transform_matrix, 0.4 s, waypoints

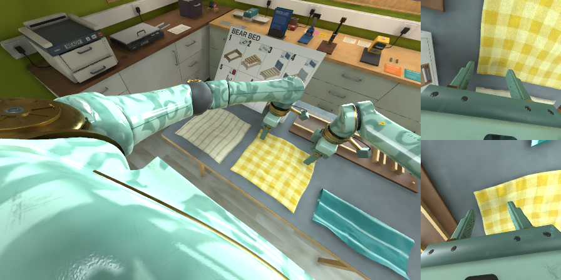R 543 -100 41, 0 0 -100, -100 2 0, 65. L 545 83 41, -1 0 -100, -100 0 1, 65. Base. Head 37 56. Camera 97 43 544, 44 34 -83, 60 -80 0
right matrix: -0.020 -1.000 -0.004 0.543 -1.000 0.020 0.004 -0.100 -0.004 0.005 -1.000 0.041; gripper: 0.065
left matrix: -0.002 -1.000 -0.012 0.545 -1.000 0.002 0.004 0.083 -0.004 0.012 -1.000 0.041; gripper: 0.065
base: 0.000 0.000 0.000
head: 0.649 0.981

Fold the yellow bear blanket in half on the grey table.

right matrix: -0.012 -1.000 0.000 0.544 -1.000 0.012 -0.003 -0.101 0.003 0.000 -1.000 0.014
left matrix: -0.001 -1.000 -0.010 0.545 -1.000 0.001 0.004 0.080 -0.004 0.010 -1.000 0.014
